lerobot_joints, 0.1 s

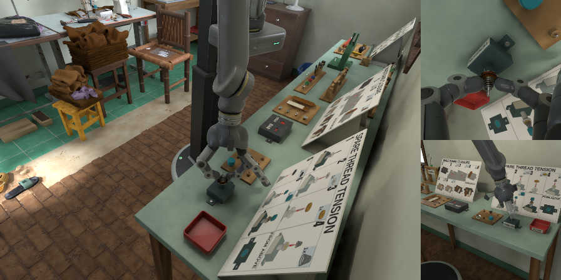R joints 58 48 16 107 -40 14 -74, 494 -414 67, 24 -16 -96, 55 83 0, 16, tips 0 -23 158, 30 115 165, 0 16 160, -30 119 162. Torso joints 866. Camera 825 -748 603, -59 48 -65, 58 81 8
{"j1.pos": 57.9, "j2.pos": 48.3, "j3.pos": 15.6, "j4.pos": 106.5, "j5.pos": -40.3, "j6.pos": 14.1, "j7.pos": -74.0, "grip.pos": 10, "thumb_x.pos": 0.0, "thumb_y.pos": -23.1, "thumb_z.pos": 158.0, "index_x.pos": 30.3, "index_y.pos": 114.7, "index_z.pos": 165.4, "middle_x.pos": 0.0, "middle_y.pos": 15.7, "middle_z.pos": 160.1, "ring_x.pos": -30.3, "ring_y.pos": 118.9, "ring_z.pos": 161.9, "t1.pos": 865.5}

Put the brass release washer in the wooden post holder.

{"j1.pos": 58.5, "j2.pos": 47.4, "j3.pos": 16.4, "j4.pos": 106.8, "j5.pos": -40.2, "j6.pos": 15.0, "j7.pos": -74.6, "grip.pos": 0, "thumb_x.pos": 0.0, "thumb_y.pos": -20.3, "thumb_z.pos": 156.8, "index_x.pos": 30.3, "index_y.pos": 114.7, "index_z.pos": 164.4, "middle_x.pos": 0.0, "middle_y.pos": 11.0, "middle_z.pos": 158.2, "ring_x.pos": -30.3, "ring_y.pos": 110.9, "ring_z.pos": 167.9, "t1.pos": 865.5}
